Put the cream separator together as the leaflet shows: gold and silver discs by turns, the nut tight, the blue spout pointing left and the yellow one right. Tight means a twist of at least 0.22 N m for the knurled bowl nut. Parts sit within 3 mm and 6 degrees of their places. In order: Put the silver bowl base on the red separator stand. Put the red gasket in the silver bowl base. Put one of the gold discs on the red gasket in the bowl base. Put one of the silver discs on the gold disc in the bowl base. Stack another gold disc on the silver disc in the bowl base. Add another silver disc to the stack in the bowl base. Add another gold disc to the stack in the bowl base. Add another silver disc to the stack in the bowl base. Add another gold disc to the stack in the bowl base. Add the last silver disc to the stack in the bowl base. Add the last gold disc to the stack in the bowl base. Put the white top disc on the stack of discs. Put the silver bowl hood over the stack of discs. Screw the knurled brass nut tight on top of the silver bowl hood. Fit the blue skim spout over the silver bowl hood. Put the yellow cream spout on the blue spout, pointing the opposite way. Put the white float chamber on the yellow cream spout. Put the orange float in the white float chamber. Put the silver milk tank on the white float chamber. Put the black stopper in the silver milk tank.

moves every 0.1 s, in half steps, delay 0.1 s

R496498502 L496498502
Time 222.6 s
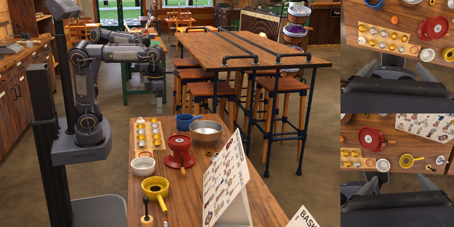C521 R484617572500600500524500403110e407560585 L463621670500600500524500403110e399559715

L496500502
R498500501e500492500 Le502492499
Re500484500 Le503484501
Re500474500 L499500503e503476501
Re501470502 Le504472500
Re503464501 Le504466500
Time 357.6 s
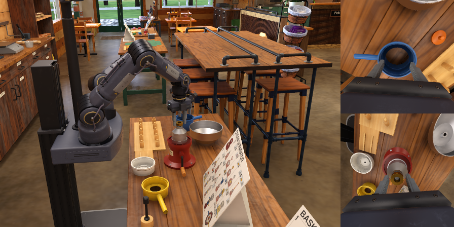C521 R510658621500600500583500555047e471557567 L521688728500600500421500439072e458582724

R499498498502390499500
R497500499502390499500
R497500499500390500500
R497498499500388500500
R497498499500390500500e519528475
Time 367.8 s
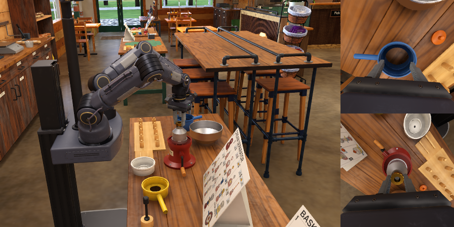C521 R510658621500600500418500557035e479569555 L521688728500600500421500439072e458582724

R497500499500588500500e494488511
R497500499500608500500
R497500499500610500500
R499500498500610500500
R499500498500612500500
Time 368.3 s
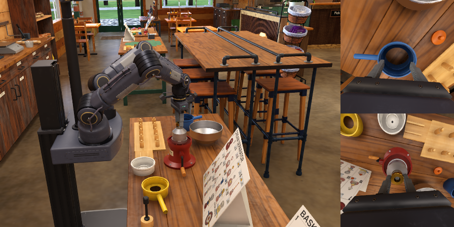C521 R510658621500600500471500596035e477565558 L521688728500600500421500439072e458582724

R499500498500608500500
R497500499500610500500
R497500499500610500500
R499500498500608500500
R499498498500608500500
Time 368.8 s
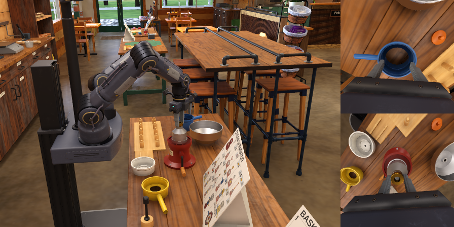C521 R510658621500600500564500577035e473559564 L521688728500600500421500439072e458582724

R499498498500608500500
R497500499500610500500
R497498499500610500500
R497498499500610500500
R499498498500610500500
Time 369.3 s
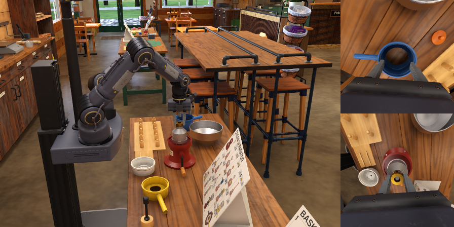C521 R510658621500600500600500492035e468555571 L521688728500600500421500439072e458582724

R497498499500612500500
R497498499500610500500
R497498499500608500500
R499498498500608500500
R499498498500612500500
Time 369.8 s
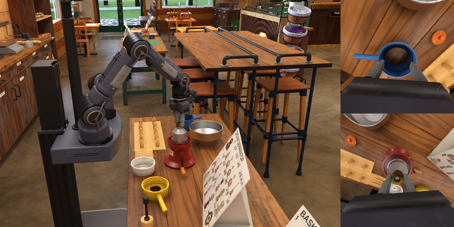C521 R510658621500600500550500413035e464551578 L521688728500600500421500439072e458582724

R497498499500612500500
R497498499500608500500e488496527
R497498499500610500500
R499498498500608500500
R497498499500610500500
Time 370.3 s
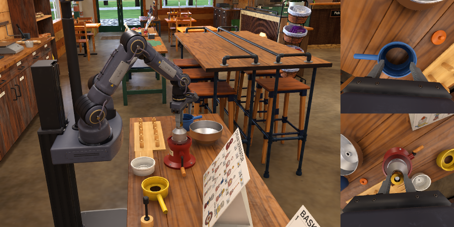C521 R510658621500600500456500410035e460549586 L521688728500600500421500439072e458582724

R497498499500610500500
R497498499500610500500
R499498498500608500500
R499498498500604500513
R497498499500566500500
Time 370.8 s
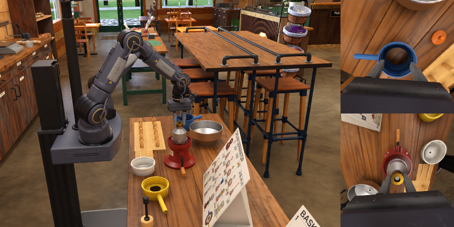C521 R510658621500600500401500486035e456549595 L521688728500600500421500439072e458582724

hold
R498500496500504500500
hold
hold
hold
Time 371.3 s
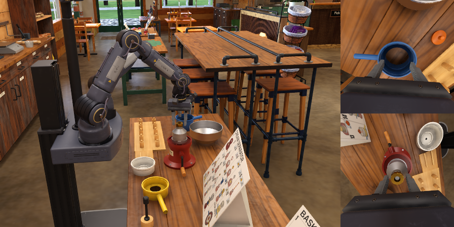C521 R510658621500600500401500516048e454549599 L521688728500600500421500439072e458582724

R496498497500456500500
R496498497500414500500
R498498496502392499500
R499500498502388499500
R499500498500390500500
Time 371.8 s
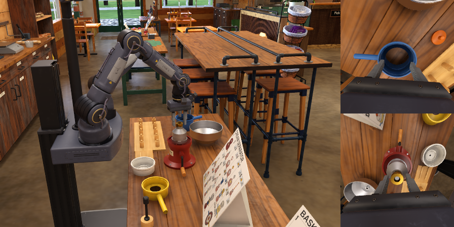C521 R510658621500600500409500459048e456548594 L521688728500600500421500439072e458582724

R499498498500392500500
R499498498500390500500
R497498499500392500500
R497498499500392500500
R498498496500390500500
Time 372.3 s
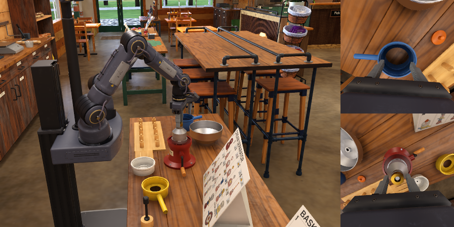C521 R510658621500600500482500402048e461550585 L521688728500600500421500439072e458582724

R498500496500390500500
R497500499500390500500
R497500499500390500500
R499498498500392500500
R499498498500392500500
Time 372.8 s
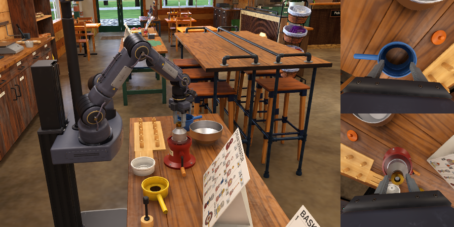C521 R510658621500600500572500430048e465552577 L521688728500600500421500439072e458582724

R497500499500392500500
R496500497500392500500
R497500499500390500500
R499498498500392500500
R499498498500392500500
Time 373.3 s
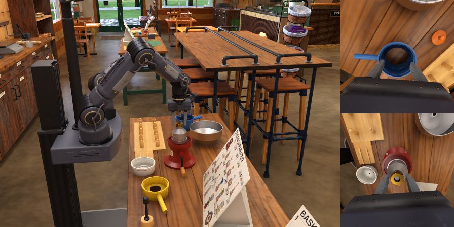C521 R510658621500600500598500519048e469556570 L521688728500600500421500439072e458582724

R499498498500388500500
R497500499500388500500
R497500499500392500500
R496498497500392500500e520526473
R497498499500390500500
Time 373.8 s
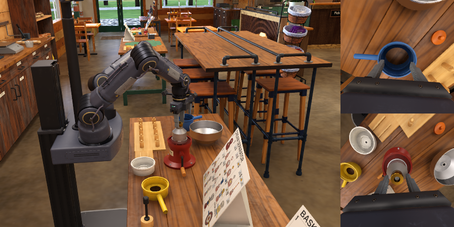C521 R510658621500600500540500592048e473560563 L521688728500600500421500439072e458582724

R499500498500390500500
R499500498500390500500
R497498499500390500500
R497498499500392500500
R497500499500398500500
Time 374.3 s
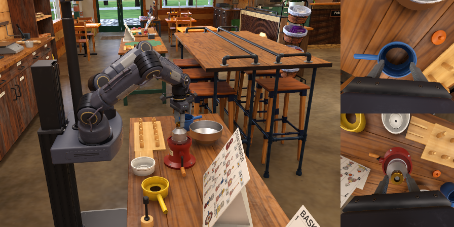C521 R510658621500600500446500584048e477566557 L521688728500600500421500439072e458582724

R497500499500434500500
R497500499500472500500
R499498498
R499498498500500500460
R499498498500502500460
R497498499500500500460
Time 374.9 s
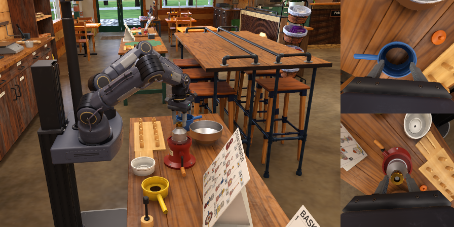C521 R510658621500600500418500557048e479569555 L521688728500600500421500439072e458582724

hold
R497498499500500500461
hold
hold
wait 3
R499498498502544499500
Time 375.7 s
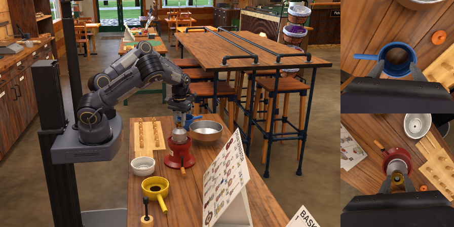C521 R510658621500600499418500557034e479569555 L521688728500600500421500439072e458582724

R499500498502586499500
R497500499500608500500
R497500499500612500500
R497500499500610500500
R497500499502610499500
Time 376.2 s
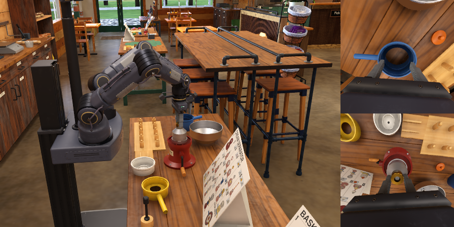C521 R510658621500600500481500598034e477565559 L521688728500600500421500439072e458582724

R497500499502610499500e490486516
R497500499500610500500
R499500498500610500500
R497500499500610500500
R497498499500610500500
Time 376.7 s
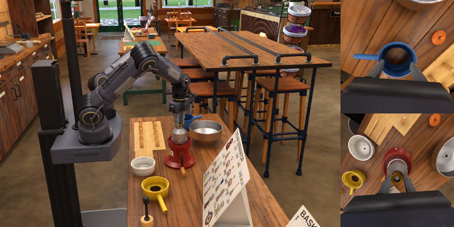C521 R510658621500600500570500571034e473560564 L521688728500600500421500439072e458582724

R497498499499610498500
R497498499499610498500
R499498498500610500500
R499500498500610500500
R499498498500610500500
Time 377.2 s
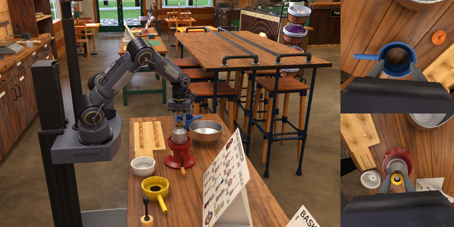C521 R510659621499600500598501482034e469555570 L521688728500600500421500439072e458582724

R497498499499610498500
R497498499499610498500
R499498498500608500500
R499498498500608500500
R499498498500610500500
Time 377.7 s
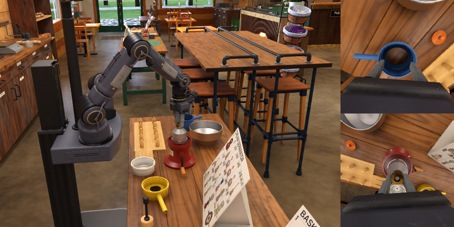C521 R510659621500600500541501409034e465552578 L521688728500600500421500439072e458582724

R499498498500610500500
R499498498500610500500
R497498499500610500500
R497498499500610500500
R497498499500610500500
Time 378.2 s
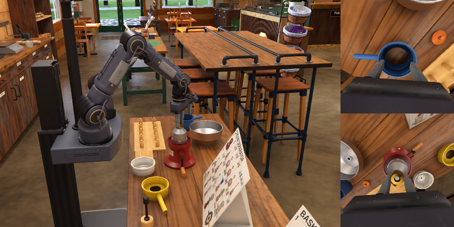C521 R510659621500600500447500415034e460549586 L521688728500600500421500439072e458582724

R499498498500608500500
R499498498500610500500
R497498499500612500500
R497498499500604500513
R497498499500566500500
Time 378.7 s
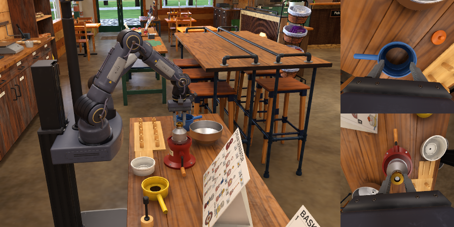C521 R510659621500600500400500496034e456549596 L521688728500600500421500439072e458582724

R496498497500526500500
hold
R498498496
hold
R499500498500492500500
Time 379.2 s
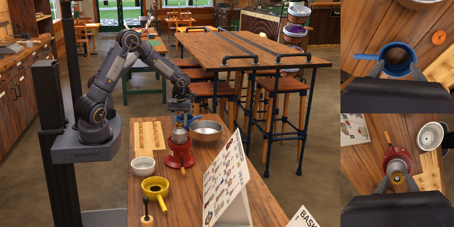C521 R510659621500600500401500516047e454549599 L521688728500600500421500439072e458582724

R499500498500456500500
R499500498500418500500
R498498496500396500500
R496498497500390500500e524502456
R496498497500388500500
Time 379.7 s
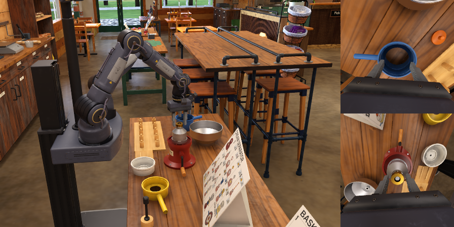C521 R510659621500600500409500460047e456549594 L521688728500600500421500439072e458582724

R499498498500390500500
R499500498500390500500
R499500498500392500500
R496498497500390500500
R497498499500392500500
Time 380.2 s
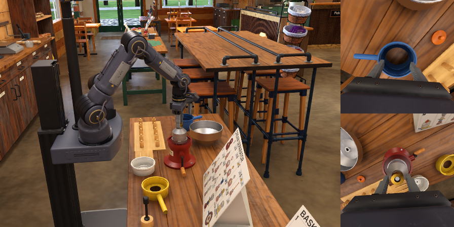C521 R510659621500600500483500402047e462550584 L521688728500600500421500439072e458582724

R497498499500392500500
R499500498500388500500
R499500498500390500500
R497500499500390500500
R497498499500392500500
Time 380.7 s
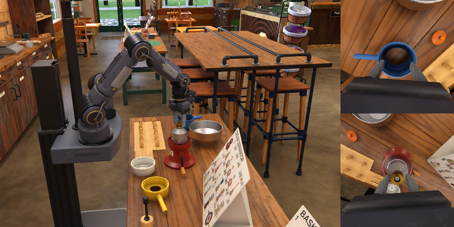C521 R510659621500600500572500430047e466552576 L521688728500600500421500439072e458582724

R496498497500400500500
R498498496500434500500
hold
R500498500500496500500
R498500501500500500460
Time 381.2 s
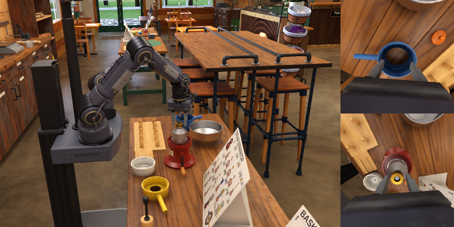C521 R510659621500600500598500481047e469555571 L521688728500600500421500439072e458582724

R497500499500500500460
R496498497500500500460
R499498498500500500460
R499498498500500500490
R499498498500500500490
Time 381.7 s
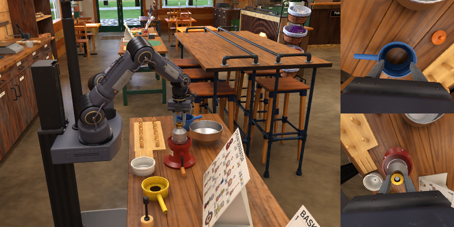C521 R510659621500600500598500481035e469555571 L521688728500600500421500439072e458582724

R499498498500500500490
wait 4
R497498499499544498500
R497498499499586498500
R497498499500608500500
R499498498502610499500
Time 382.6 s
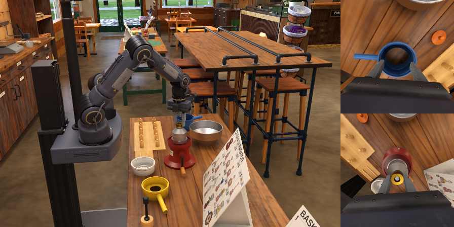C521 R510659621500600500584500446035e468554573 L521688728500600500421500439072e458582724

R499498498500610500500
R497498499500610500500
R497498499500610500500
R497498499500612500500
R497498499500610500500
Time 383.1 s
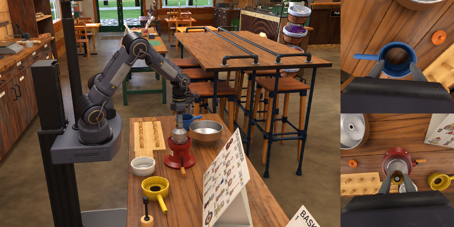C521 R510659621500600500503500400035e463551581 L521688728500600500421500439072e458582724

R497498499500608500500
R497498499500610500500
R497498499500602500500
R497498499500566500500
R497498499500528500500
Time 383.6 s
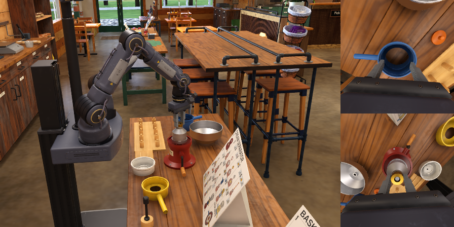C521 R510659621500600500423500437035e459549589 L521688728500600500421500439072e458582724

hold
hold
hold
R499498498500518500500 L497506499
R499498498500528500500 L497514499
R499498498500524500500 L498526501
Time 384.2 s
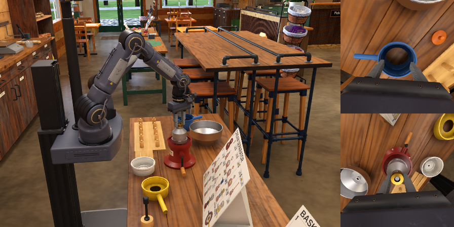C521 R510659621500600500418500443035e458549591 L521688728500600500421500439072e459582724

L498532501
R499498498500498500500 L497528499
R499498498500488500517 L498518496500500500514
L499506498
hold
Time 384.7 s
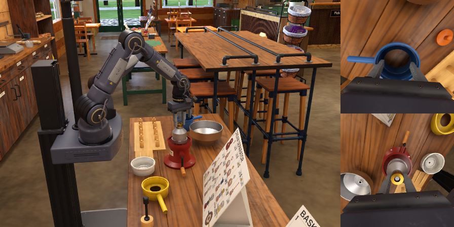C521 R510659621499600500415500447035e458549592 L521695728500600500421500439072e461586725

L497498499
hold
hold
R496496497 L498496496
R496486497 L498484496
R497472495499498498500 L498470492
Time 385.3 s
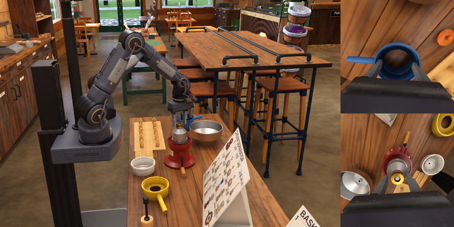C521 R510659621500600500416500446052e458549591 L521696728500600500421500439084e461586725

R494456487499492498500 L494448474500494500500
R487452473500486500500 L491434447500486500500
R478468444503472501500 L487420420500478500500
R469492415500456500500 L487412400500472500500
R460520395500444500500 L484410390500470500500e480432452
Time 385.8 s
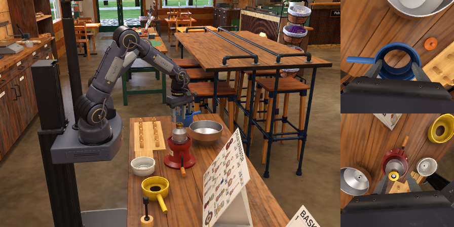C521 R508650616500600500422500437052e453544584 L520683719500600500427500432084e458575720

R454540387500438500519 L483412389500470500500
R452558383500438500500 L483416389500470500500
R452566388500440500500 L485418388500470500500
R452572392498442501500 L485418383500470500500
R451576395498444501500 L485420381500468500500
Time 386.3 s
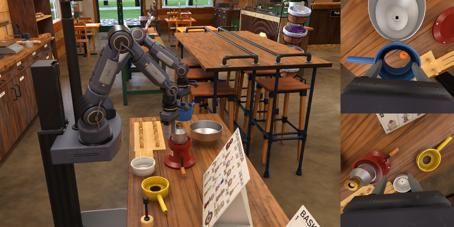C521 R497661588500600500464501407065e451543566 L516661691500600500447500415084e453559706

R453580398500446500500 L485428381500468500500
R454582400500446500500 L486432379498468501500
R456580406500450500500 L487438373498470501500
R459576416499454498500 L487444372500470500500
R469562433499464498500 L486454370500468500500
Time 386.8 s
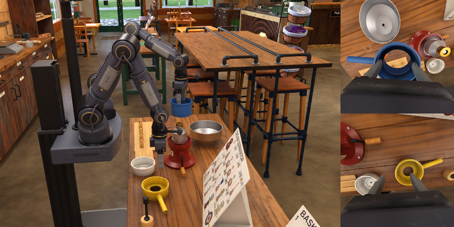C521 R486682562500600501511501401071e459550552 L513643660500600500473500404084e450551692

R476548454498474501500 L484460371500470500500
R488536475498486501500 L486470379500472500500
R494528492 L488480393499476498500
R497516499 L489494419499482498500
R499504503499500498500 L493504446498488501500
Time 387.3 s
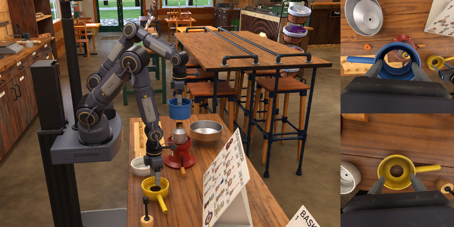C521 R481694551499600500531501405071e467559546 L510634628500600501499501400084e452550674

R499498503 L495514476498494501500
L497520495
hold
L497504504
Le504504505
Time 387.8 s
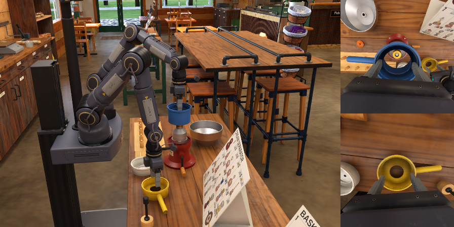C521 R481695551500600500531500405071e468559547 L510637621500600500504500400084e454552669

hold
hold
L498498501
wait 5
R499498503 L498498505
hold
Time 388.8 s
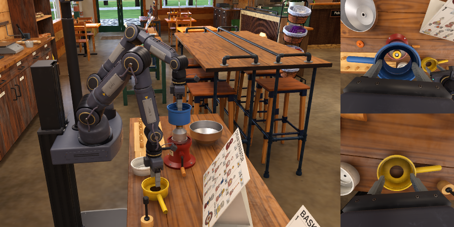C521 R481695551500600500531500405071e467559547 L510638621500600500504500400084e454552670

hold
R497498504 L496498502
hold
hold
L496504502
